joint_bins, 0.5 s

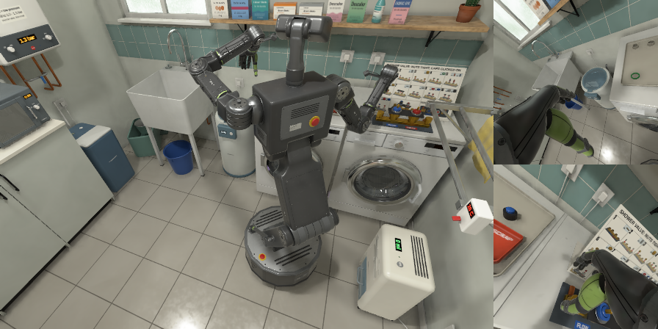R joints 0 37 74 101 26 -101 -12, 209 -692 988, 1 2 -100, 67 -74 -1, 74, tips 15 2 124, 24 91 125, 6 92 125, -10 41 66, -22 40 59. L joints 100 13 -70 101 66 -107 79, 462 -17 1202, 0 0 -100, -100 0 0, 96, tips 15 12 123, 21 -106 124, 4 -106 125, -13 -107 122, -28 -104 102. Torso joints 471. Base. Camera -701 470 1700, 69 -25 -68, -39 -92 -5

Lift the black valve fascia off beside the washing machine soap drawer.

102 168 186 58 149 133 69 199 128 128 128 128 128 128 128 128 128 128 128 128 128 128 128 128 128 128 128 128 128 128 255 128 128 128 128 128 128 128 128 128 128 128 128 128 128 128 128 128 128 128
